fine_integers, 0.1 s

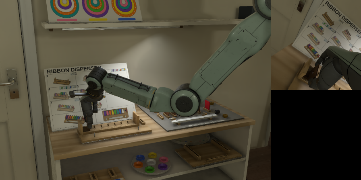R 699 282 61, 3 -1 -100, 95 -32 3, 28, tips 20 24 148, 20 89 150, 8 54 75, -14 52 67. Base. Camera -320 851 542, 74 -61 -28, -64 -77 0
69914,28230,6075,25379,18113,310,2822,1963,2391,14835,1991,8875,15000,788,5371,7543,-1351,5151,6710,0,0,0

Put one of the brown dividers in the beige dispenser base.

69941,28268,6051,25369,18107,320,1324,2063,3391,14735,2091,7875,14900,791,5290,7608,-1346,5066,6764,0,0,-6
